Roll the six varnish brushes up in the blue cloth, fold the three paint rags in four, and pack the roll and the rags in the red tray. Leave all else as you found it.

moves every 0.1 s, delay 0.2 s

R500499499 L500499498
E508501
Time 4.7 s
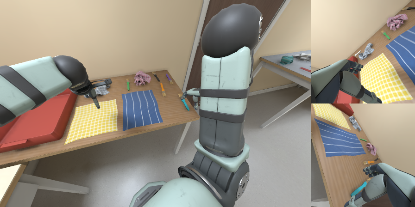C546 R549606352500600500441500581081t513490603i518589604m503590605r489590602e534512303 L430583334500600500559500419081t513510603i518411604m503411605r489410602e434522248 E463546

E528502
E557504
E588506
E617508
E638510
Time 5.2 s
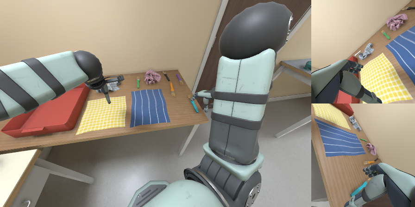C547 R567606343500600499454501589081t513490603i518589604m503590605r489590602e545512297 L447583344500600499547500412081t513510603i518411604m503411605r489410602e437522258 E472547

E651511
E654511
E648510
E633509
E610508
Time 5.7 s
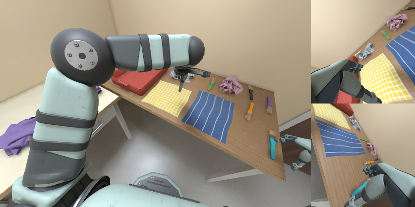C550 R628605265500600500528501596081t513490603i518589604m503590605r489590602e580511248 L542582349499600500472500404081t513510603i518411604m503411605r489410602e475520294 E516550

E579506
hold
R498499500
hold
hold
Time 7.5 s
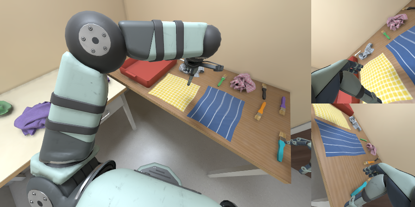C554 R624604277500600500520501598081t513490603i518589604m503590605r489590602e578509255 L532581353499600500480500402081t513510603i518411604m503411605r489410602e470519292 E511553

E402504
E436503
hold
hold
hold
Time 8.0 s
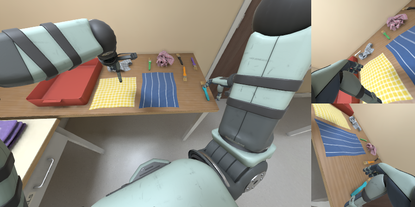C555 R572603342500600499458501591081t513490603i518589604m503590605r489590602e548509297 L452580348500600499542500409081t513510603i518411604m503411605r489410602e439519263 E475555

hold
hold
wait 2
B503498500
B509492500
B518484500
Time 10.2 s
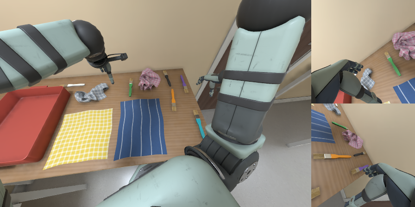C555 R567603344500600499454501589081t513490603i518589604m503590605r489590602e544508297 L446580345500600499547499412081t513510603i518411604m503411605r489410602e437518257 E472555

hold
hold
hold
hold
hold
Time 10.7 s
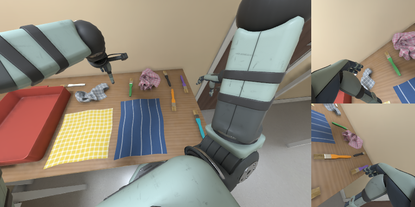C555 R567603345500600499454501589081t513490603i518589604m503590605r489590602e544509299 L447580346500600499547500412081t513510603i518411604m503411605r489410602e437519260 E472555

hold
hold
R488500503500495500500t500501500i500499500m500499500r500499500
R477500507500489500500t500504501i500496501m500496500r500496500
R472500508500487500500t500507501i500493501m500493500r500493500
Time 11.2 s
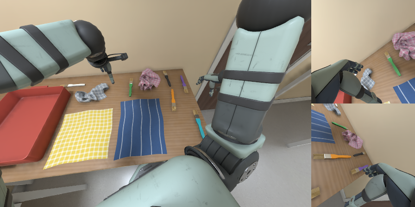C555 R566603345500600500453500588081t513490603i518589604m503590605r489590602e544509299 L447580346500600500547500412081t513510603i518411604m503411605r489410602e437519260 E472555

R471501508500486500500t500509501i500491501m500490500r500491500
R471502508501485500500t500511500i500490500m500489500r500490500
R471503508501484500500t500511500i500490500m500489500r500489500
R472504508500483500500t500511500i500490500m500489500r500489500
R473506507500483500500t500502500i500499500m500499500r500494500
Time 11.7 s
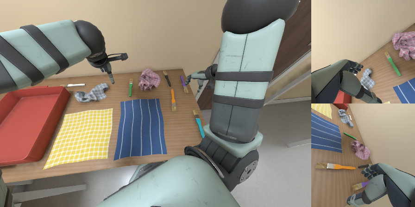C555 R551604351500600500431500573063t513502605i518576605m503577605r490578602e540511302 L447580346500600499547500412081t513510603i518411604m503411605r489410602e438519260 E472555

R475507507500483501500t500513499i500494500m500497500r500495500
R477508506500482501500t500501500i500499500r500499500
R480510505501482500500t500503500i500496500m500495500r500497500
R483512504501482500500t500503500i500497500m500499500
R486512503500482500500t501520496i500489498m500495499
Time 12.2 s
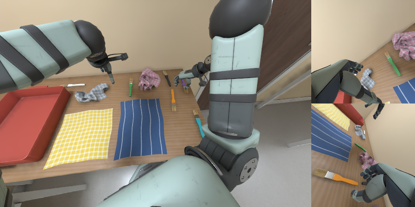C555 R537608355500600499411500546044t513513604i518569606m503570605r490569602e538515307 L447580346500600499547500412081t513510603i518411604m503411605r489410602e438519260 E472555

R489513503500483500500t500499500i500499500m500498500r500499500e509513513
R491514502501483500500t500495500i500501500m500498500e511513513
R494514500501484500500e506516514
R497515499500487500500
R498519499500491500500
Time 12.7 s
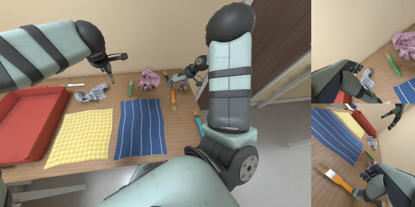C555 R531616357500600500401500514038t513515604i518565605m503566605r490567602e540522315 L447580346500600499547500412081t513510603i518411604m503411605r489410602e438519260 E472555

R499526499
R500530499500499500500
R500519499
R500506499
hold
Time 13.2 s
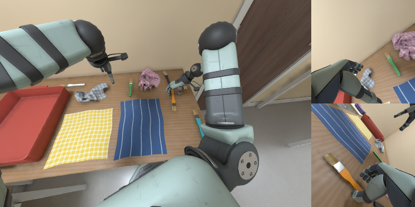C555 R530629358500600500400500502040t513513604i518565605m503566605r490567602e541532322 L447580346500600499547500412081t513510603i518411604m503411605r489410602e438519259 E472555

hold
hold
hold
R499498498
hold
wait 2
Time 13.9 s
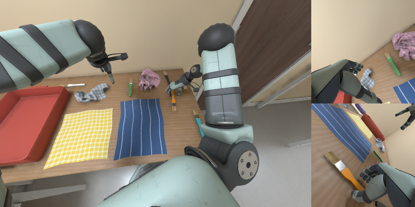C555 R530630357500600500400500502040t513513604i518565605m503566605r490567602e541533322 L447580346500600499547500412081t513510603i518411604m503411605r489410602e438519259 E472555

hold
R500501499
R499503499
R499504499
R499504499
R499503498
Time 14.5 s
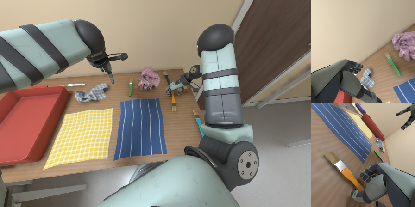C555 R530631357500600500400500502040t513513604i518565605m503566605r490567602e541534323 L447580346500600499547500412081t513510603i518411604m503411605r489410602e438519260 E472555

R499503498
R499504498
R500504499
R500503499
R500499499
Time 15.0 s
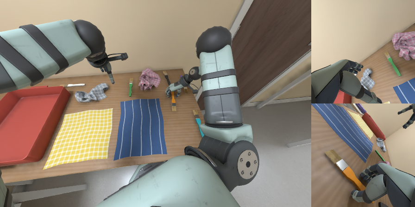C555 R530633357500600500400500502040t513513604i518565605m503566605r490567602e541535324 L447580346500600499547500412081t513510603i518411604m503411605r489410602e438519260 E472555

Ri500501500
hold
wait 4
Rt500504500i500496500m500496500r500496500
Rt500505500i500495500m500495500r500495500
Rm500495500r500495500
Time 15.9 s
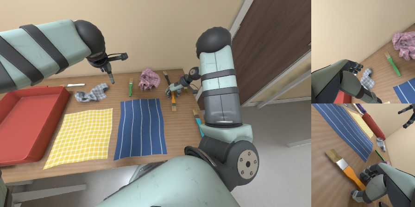C555 R530634358500600500400500502040t513513604i518566605m503566605r490567602e541536324 L447580346500600499547500412081t513510603i518411604m503411605r489410602e438519260 E472555

Rt500504500i500495500m500495500r500495500
Ri500496500m500495500r500495500
Rt500503500i500496500m500495500r500495500
Rt500503500i500495500m500495500r500495500
Rt500503500m500495500r500495500
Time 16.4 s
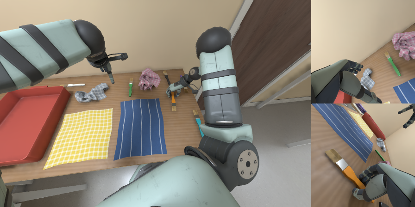C555 R530634357500600500400500502028t513519604i518559605m504558605r490559602e541536324 L447580346500600499547500412081t513510603i518411604m503411605r489410602e438519260 E472555

Rt500503500i500495500m500495500r500495500
Rt500503500i500495500m500495500r500494500
Rt500504500i500495500m500495500r500494500
Ri500495500m500495500r500494500
Rt500499500i500495500m500500499
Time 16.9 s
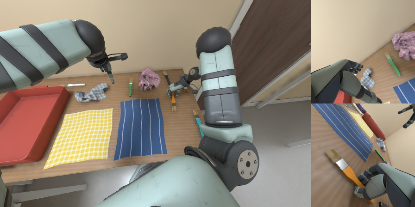C555 R530634358500600500400500502017t513523604i518553605m504551605r490551602e541536324 L447580346500600499547500412081t513510603i518411604m503411605r489410602e438519260 E472555

R500499498i500494500m500501500r500500499
Rt500505499i500498499m500498499r500498499
Rt500513497i500496498m500496499r500498499
Rt501519495i499493497m500494498
Rt501519494i499491496
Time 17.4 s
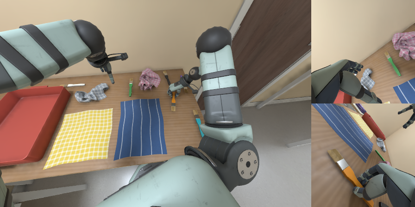C555 R530633357500600500400500502014t513521605i518547606m503549605r490547602e541536324 L447580346500600499547500412081t513510603i518411604m503411605r489410602e438519260 E472555

R499499499i499490496m500494498r501497499
hold
hold
Rr500498499
hold
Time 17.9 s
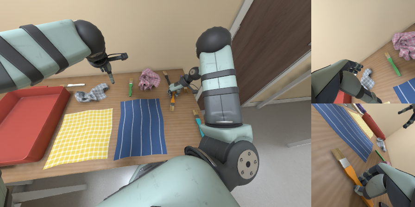C555 R530633357500600500400500502011t514525604i517548605m503547605r490546602e541536324 L447580346500600499547500412081t513510603i518411604m503411605r489410602e438519260 E472555

hold
hold
hold
Rt499517494
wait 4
R500498499
R500494499e501497501 L500494498e501496502
R500486499e501489501 L500486498e501489502
R500479498e501482500 L500479498e501483502
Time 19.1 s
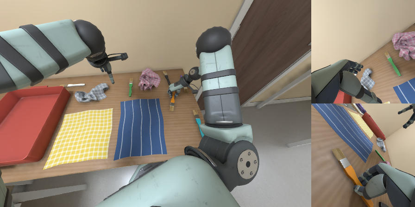C555 R530633357500600500400500502011t514525604i517548605m503547605r490546602e541536324 L447580346500600499547500412081t513510603i518411604m503411605r489410602e438519260 E472555

R499474498t498517495m501494497e500478499 L499475498e502480501
R499475498e500479500 L499475498e502480501
R500478498e501481501 L499478498e502481502
R500479499e501482501 L500480499e501482502
R500480499e501483502 L500481499e501482502
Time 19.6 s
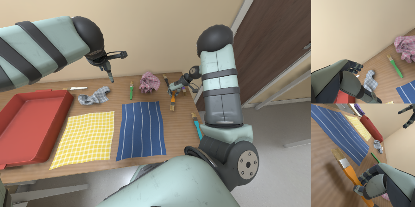C555 R530632357500600500400500502011t513524604i517548605m503547605r490546602e541534323 L447578346500600499547500412081t513510603i518411604m503411605r489410602e438518259 E472555

R499480499e500483502 L500480498e501482502
R499482499e500484502 L499482498e500483503
R499488498e501489504 L499489498e498486504
R500496498e501497503
hold
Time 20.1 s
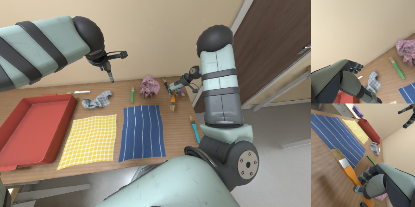C555 R530632358500600500400500502011t513524605i517548605m503547605r490546602e541535323 L447579346500600499547500412081t513510603i518411604m503411605r489410602e438518259 E472555

hold
hold
hold
Re507498500
Re520493497
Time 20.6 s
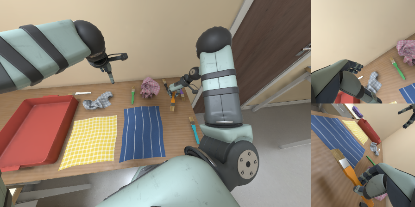C555 R530633357500600500400500502011t513524605i517548605m503547605r490546602e541536324 L447580346500600499547500412081t513510603i518411604m503411605r489410602e437519259 E472555

R500499499e530491494
Re534492493
Re534494492
R499498499501500500500e534498492
Re534501492
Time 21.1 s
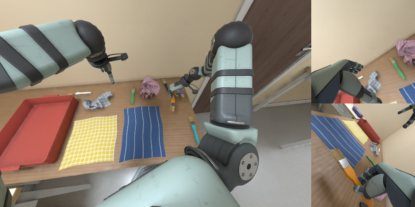C555 R530634357500600500400500502011t513524605i517548605m503547605r490546602e552532321 L447580346500600499547500412081t513510603i518411604m503411605r489410602e437519259 E472555

Re533505493
Re531508493
Re530511493
Re529514494
Re528517495
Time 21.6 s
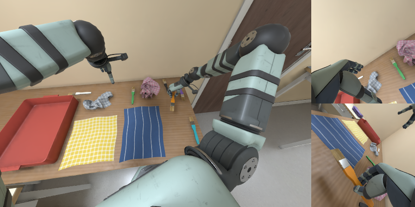C555 R529634357500600500400500502011t513524605i517548605m503547605r490546602e571532316 L447580346500600499547500412081t513510603i518411604m503411605r489410602e437519259 E472555

Re525519496
Re523521496
Re520523497
R499499499500501500500e516523498
R489500495500505500500
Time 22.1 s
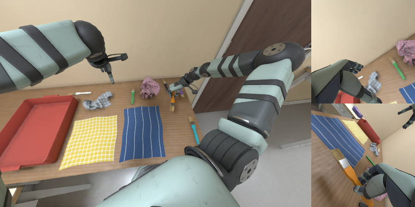C555 R529634357500600500400500502011t513524605i517548605m503547605r490546602e586542313 L446580346500600499547500412081t513510603i518411604m503411605r489410602e437519260 E472555

R477502491500510500500t498518494i500491497r500499500
R469503488500513500500
R467504486500514500500
R468504484500514500500
R469505481500515500500
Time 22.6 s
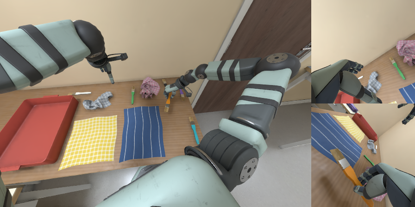C555 R521635355500600500401500515011t513524605i517548605m503547605r489546602e589547313 L446580346500600499547500412081t513510603i518411604m503411605r489410602e437519259 E472555

R469505479500516500500
R470505477500517501500
R471505474500518501500
R473505473500518500500
R476506472500518500500e457493514
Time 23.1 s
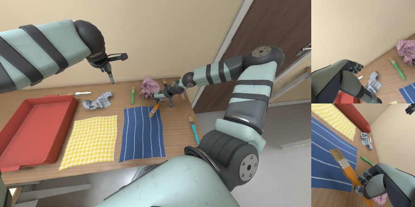C555 R504638345500600500410500543011t513524605i517548606m503547605r489547602e579545319 L446580346500600499547500412081t513510603i518411604m503411605r489410602e437519260 E472555

R478507470500519500500e449493513
R482507469500519500500
R485507468500519500500
R488506466500518500500
R491505464500516500500r500497499
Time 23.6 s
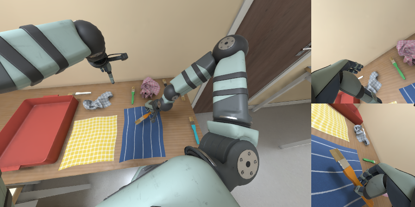C555 R491642330500600500430500571011t513524605i517548606m503547605r489547602e553540326 L447580346500600499547500412081t513510603i518411604m503411605r489410602e437519259 E472555

R495505462499515500500
R497505461500514501500
R498505460500513500500e429515456
R499505464500514500500e450523467
R499506472500516501500e466525476
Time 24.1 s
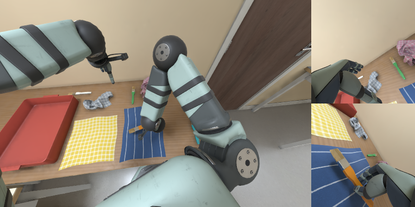C555 R487645311500600500453500588011t513524605i517548606m503547605r489546602e505538312 L447580346500600499547500412081t513510603i518411604m503411605r489410602e438519260 E472555

R500508483500512501500e480522487
R501510494e493519500
R501511499e498515504
R501511500t500517495e498513503
R500511499e497512501
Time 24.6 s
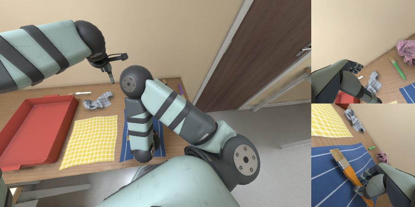C555 R487649298500600500472500596011t513524605i517548606m503547605r489546602e488549301 L447580346500600499547500412081t513510603i518411604m503411605r489410602e438519260 E472555

R500510499e498511501
R501507499e499508501
Re501504502
hold
L501499499
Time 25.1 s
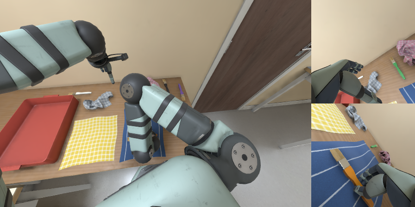C555 R487655299500600500472500596011t513524605i517548606m503547605r489546602e486555301 L447580346500600499547500412081t513510603i518411604m503411605r489410602e438519260 E472555

Rt499516495i500492497
Rt500507498i500496499m500497499r500499500
R500500499t500499500i499500500m500501500r500501500
Ri500501500
Rm500501500r500501500
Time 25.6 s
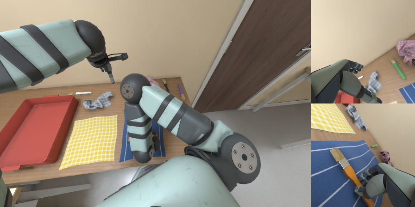C555 R487655299500600500472500596012t513524605i518549606m503547605r489546603e486556301 L447580346500600499547500412081t513510603i518411604m503411605r489410602e438519260 E472555

Rt499500500i500501500m500501500r500501500
Rt500499500i500502500m500502500r500502500
Rt500495500i500507500m500506500r500507500
Rt500493500i500510500m500511500r500511500
Rt500495500r501509500
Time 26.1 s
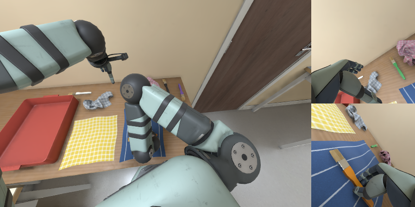C555 R487655299500600500472500596016t513522605i517551606m503550605r489548602e486556301 L447580346500600499547500412081t513510603i518411604m503411605r489410602e438519260 E472555

Rt500499500r501508500
hold
Rt500502500
hold
hold
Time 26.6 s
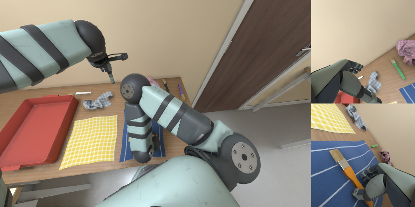C555 R487655299500600500472500596031t513517605i517560606m503560605r490561603e486556301 L447580346500600499547500412081t513510603i518411604m503411605r489410602e438519260 E472555

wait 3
R501499499
R501494499
R501486499
R501482499e506479498
R500481499e507476497
R500481499500500499500e509476497
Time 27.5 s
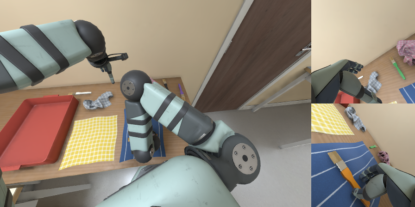C555 R487651299499600500472500596030t513518605i517560606m503560605r490561603e487553301 L447580346500600499547500412081t513510603i518411604m503411605r489410602e438519260 E472555

R500485499e513492511
R500492499e512506519
R501498500e507508512
Re503503505
hold
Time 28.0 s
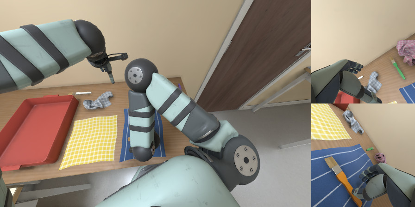C555 R486644299500600500472500596030t513518605i517560606m503560605r490561603e491546303 L447580346500600499547500412081t513510603i518411604m503411605r489410602e438519260 E472555

hold
hold
hold
R501500499
hold
hold
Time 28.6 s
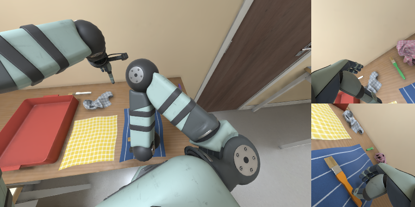C555 R487644299500600500472500596030t513518605i517560606m503560605r490561603e492546304 L447580346500600500547500412081t513510603i518411604m503411605r489410602e438519260 E472555

R501500514501496500500t500501500i500499500m500499500r500498500e514492513
R501500530500491500500t500497500i500503500m500503500r500502500e532482523
R501499537500489501500t500495500i500505500m500506500r500505500e548481533
R503499538500488501500e563491541
R506499535500487500500e576500542
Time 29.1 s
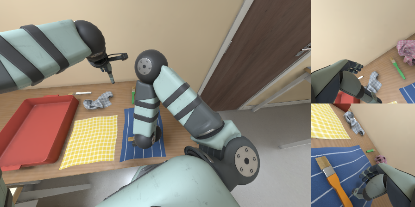C555 R487644308501600500464500593032t513517605i517561606m503561606r490562603e498543309 L447580346500600500547500412081t513510603i518411604m503411605r489410602e438519260 E472555

R509499530500486500500
R513499521501486500500
R516499512501485500500
R520499505500484500500
R526499502500484500500e589527496
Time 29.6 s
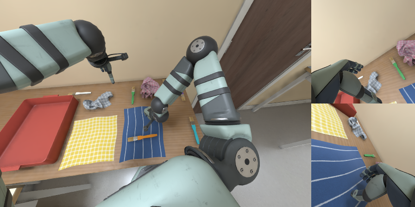C555 R491644323500600500442500582040t513514605i517565606m503566606r490566603e536542326 L447580346500600499547500412081t513510603i518411604m503411605r489410602e438519259 E472555

R534500501501484500500e595533482
R540500501501484500500e591534467
R542500501501484500500e584535453
R542500500501484500500e572541444
R540500498501485499500
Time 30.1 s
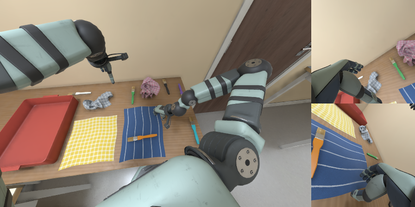C555 R509645325500600500421500561040t513514605i517565606m503566606r490566603e584556320 L447580346500600499547500412081t513510603i518411604m503411605r489410602e437519259 E472555

R538501497500485499500e540557440
R539502497500485499500e525548445
R541502496500486499500e515532453
R539501490500486499500
R540501481500487499500
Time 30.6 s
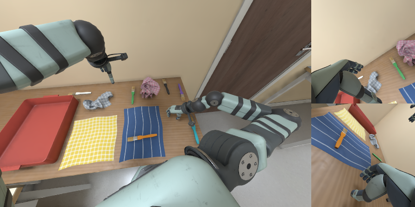C555 R530646324500600501407499536040t513514605i517565606m503566606r490566603e611584288 L446580346500600499547500412081t513510603i518411604m503411605r489410602e437519260 E472555

R540500474500488499500
R539500468500488499500
R536501467500489500500e505492460
R531501470500489500500e505483468
R524501476500489499500e504481479
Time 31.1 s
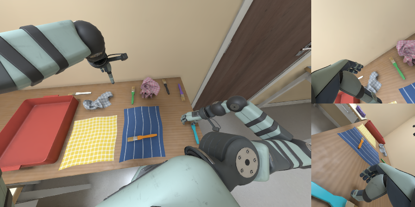C555 R552646312499600500401499513040t513514605i517565606m503566606r490566603e615592263 L446580346500600499547500412081t513510603i518411604m503411605r489410602e437519260 E472555

R516502482500490499500e503482489
R510507488500492499500e503485499
R504515495
R501515498500498500500
R500507499
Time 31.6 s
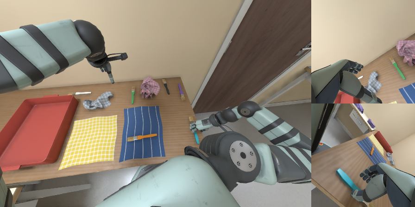C555 R562649302500600500400500496040t513514605i517565606m503566606r490566603e617583253 L446580346500600499547500412081t513510603i518411604m503411605r489410602e437519260 E472555

hold
hold
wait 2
R499499499
R498499499
hold
